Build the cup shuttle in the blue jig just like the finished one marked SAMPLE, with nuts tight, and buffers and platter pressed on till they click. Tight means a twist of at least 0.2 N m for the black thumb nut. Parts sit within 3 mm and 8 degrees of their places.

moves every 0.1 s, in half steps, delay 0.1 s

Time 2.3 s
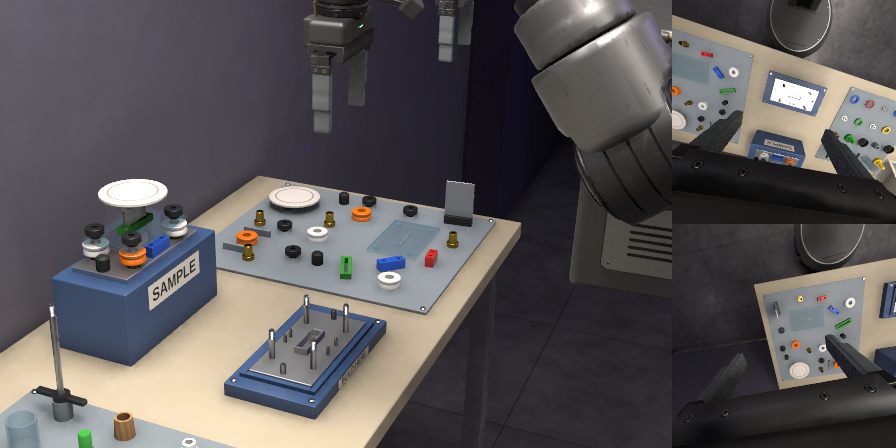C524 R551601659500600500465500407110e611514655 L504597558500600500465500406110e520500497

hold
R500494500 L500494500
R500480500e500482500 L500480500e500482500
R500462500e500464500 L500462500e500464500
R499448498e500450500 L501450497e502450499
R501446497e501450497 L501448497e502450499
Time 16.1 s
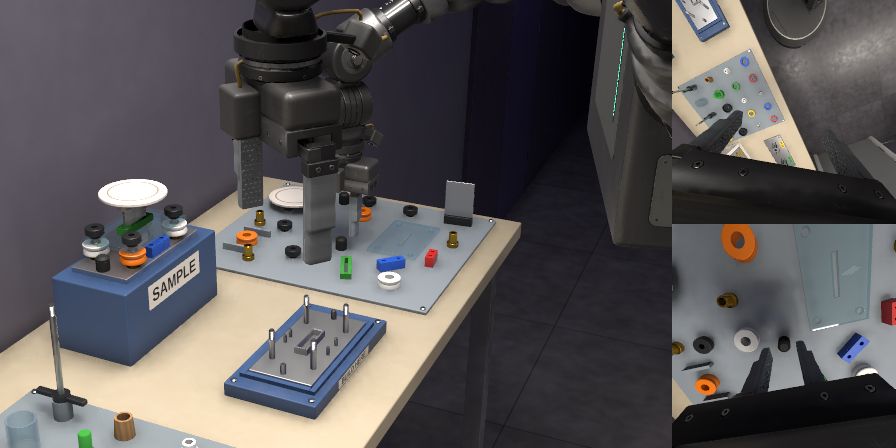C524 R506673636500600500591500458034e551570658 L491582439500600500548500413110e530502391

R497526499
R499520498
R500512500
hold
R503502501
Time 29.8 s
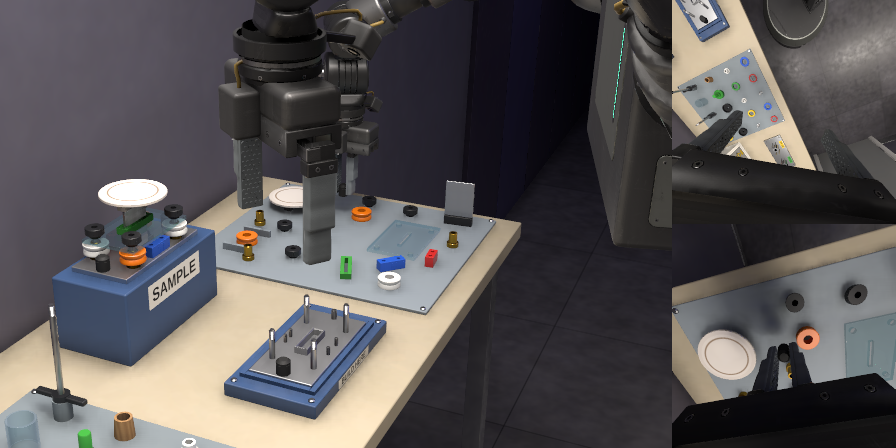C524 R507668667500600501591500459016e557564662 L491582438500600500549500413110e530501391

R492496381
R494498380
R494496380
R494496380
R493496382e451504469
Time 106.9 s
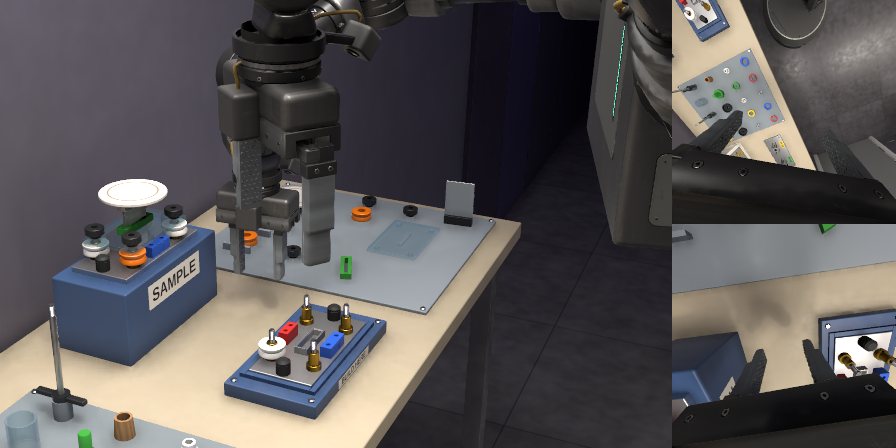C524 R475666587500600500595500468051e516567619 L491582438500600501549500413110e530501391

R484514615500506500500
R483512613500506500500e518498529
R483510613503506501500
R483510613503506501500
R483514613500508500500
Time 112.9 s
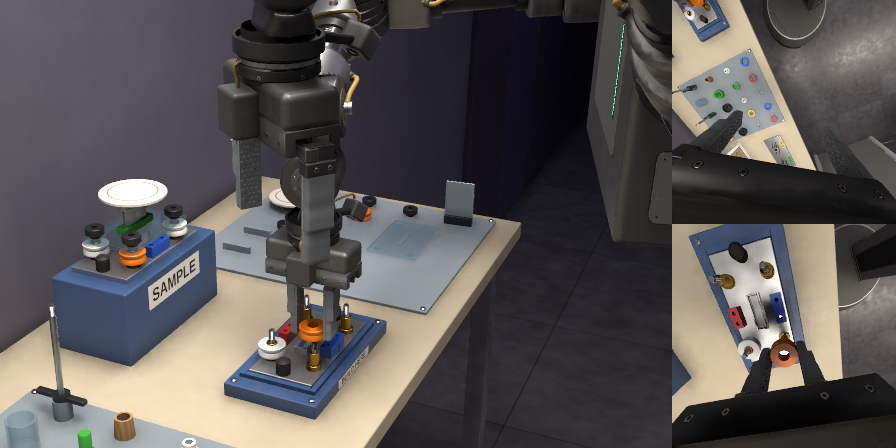C524 R496661534500600500591500459034e507565587 L491582439500600500548500413110e530501391

hold
R500502500
R501504502
R501506502
R503508501
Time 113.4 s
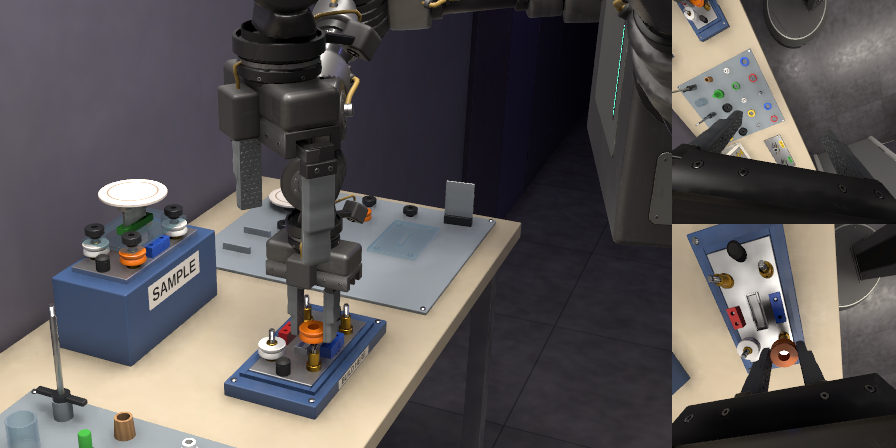C524 R496662534500600500591500459034e507566587 L491582438500600500548500413110e530501391

R502510499
R500512500
R500512500
R500512500
R500510500
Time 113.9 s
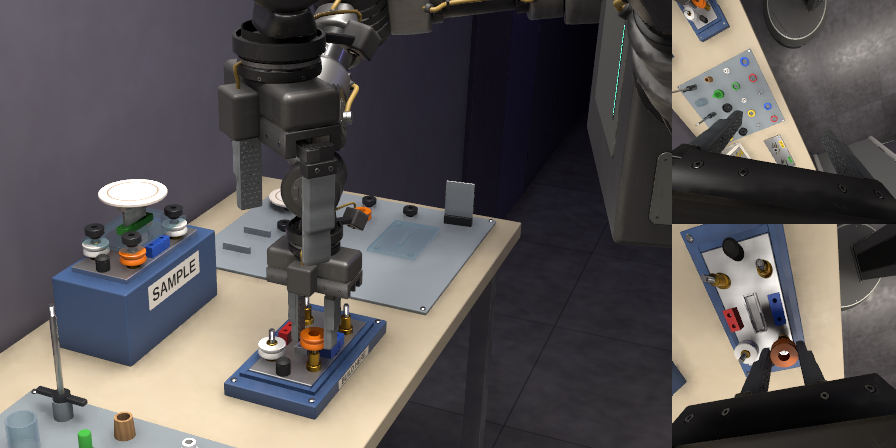C524 R496665534500600500591500459034e507568586 L491582438500600500548500413110e530501391

R501510502
R501512502
R500512500
R500512500
R500512500
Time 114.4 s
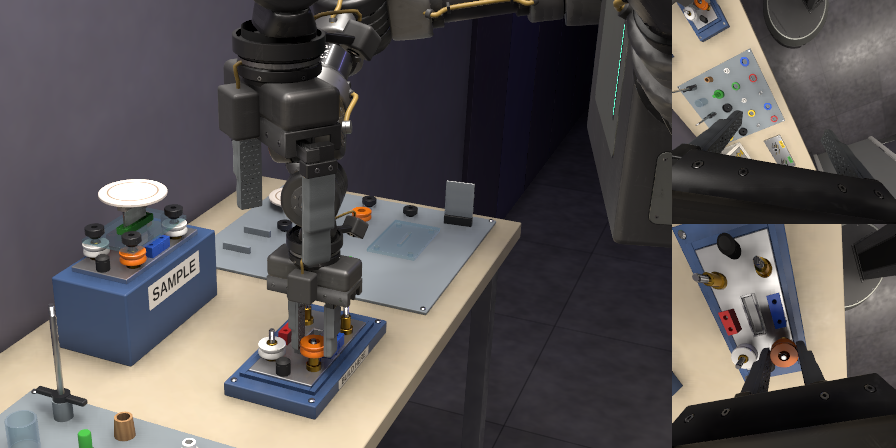C524 R496667534500600500591500459034e508570586 L491582438500600500548500413110e530501391

R500512500
R500510500
R500510500
R502512499
R502510499
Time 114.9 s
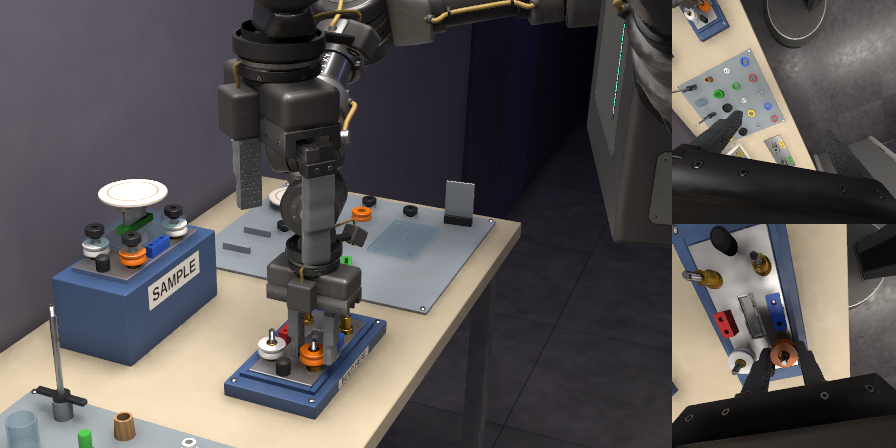C524 R496670534500600500591500459034e508572586 L491582438500600500548500413110e530501391

hold
hold
R500502500500500500510
hold
hold
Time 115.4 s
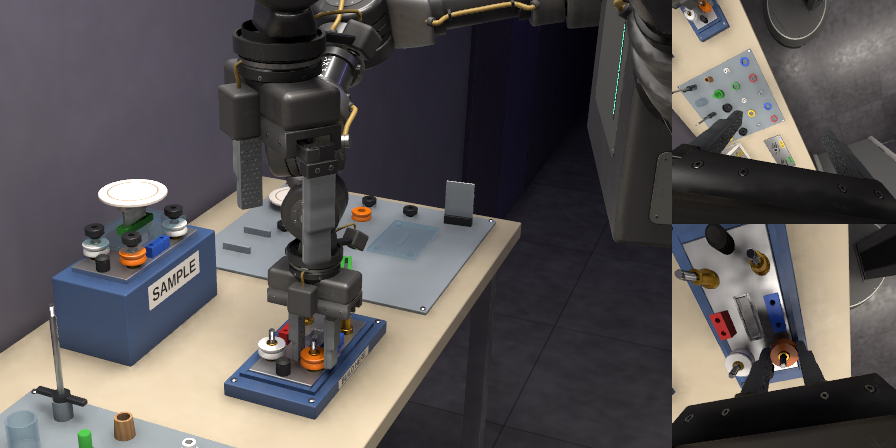C524 R496672534500600500591500459044e508573585 L491582438500600500548500413110e530501391

hold
R501490502
R501474502
R499454513
R500438533e497450537
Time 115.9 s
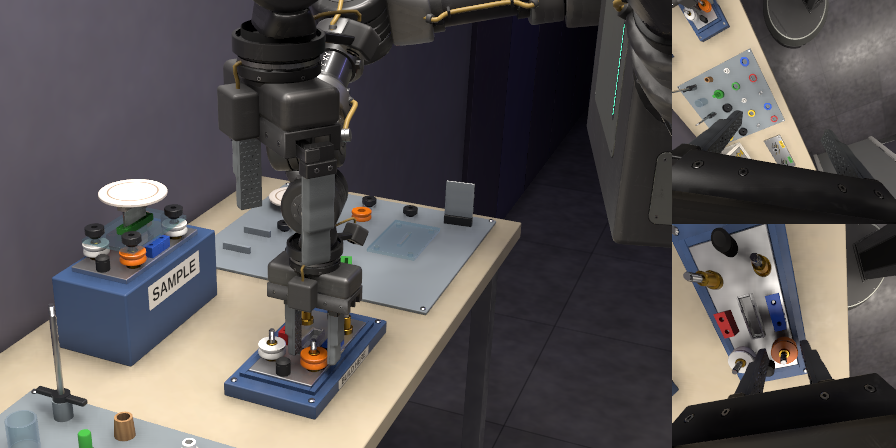C524 R496669534500600500591500459044e508572586 L491582438500600500548500413110e530501391

R499442566500498500507e503450565
R501468594500496500500e513466586
R501496614499494498500e522488598
R501510620499494498500e530496601
R500514618500494500500e534498596
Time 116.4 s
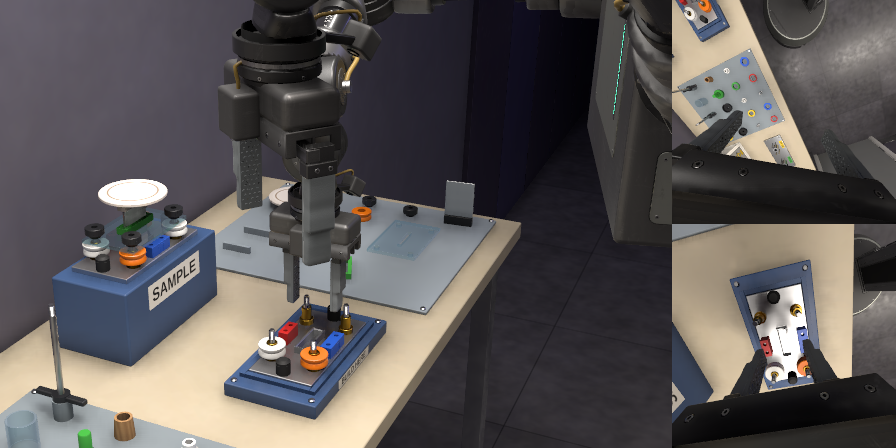C524 R496660557500600500592500462051e511563608 L491582439500600500548500413110e530500391

R501514616500494500500e540500594
R501514616500494500500e541496587
R502514613500494500500
R501516616500494500500
R500514616500496500500
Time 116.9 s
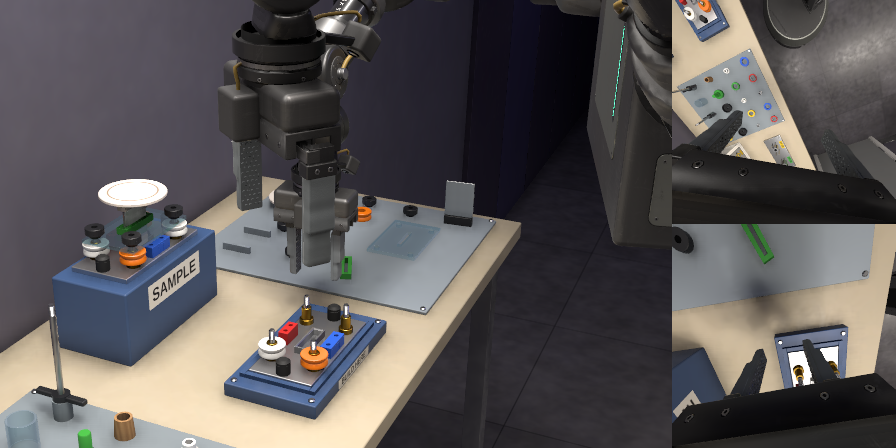C524 R496664583500600500594500466051e520562627 L491582438500600501549500413110e530501391

R500516618502496499500
R500514616500494500500e549494559
R501514616500494500500e548494553
R501514616501494502500e545494548
R503516615500494500500
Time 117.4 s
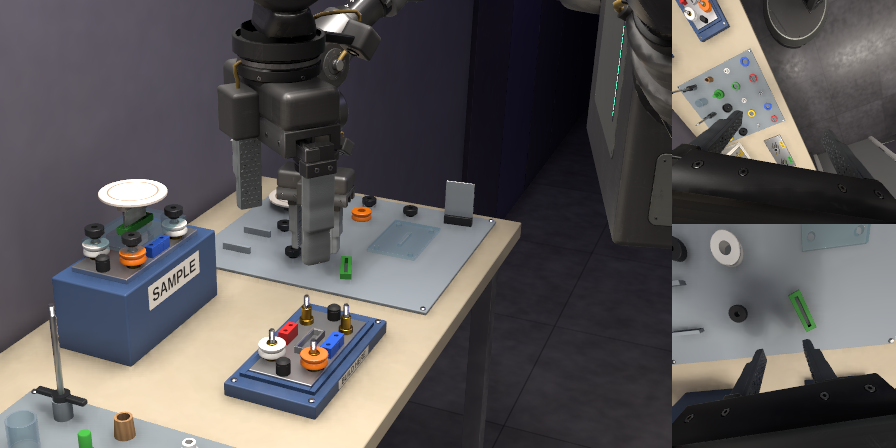C524 R496668613501600500596499471051e532561643 L491582438500600500548500413110e530501391

R501516616500494500500
R500514612500496500500
R501516605501496502500
R500514583
R501514556e516516510
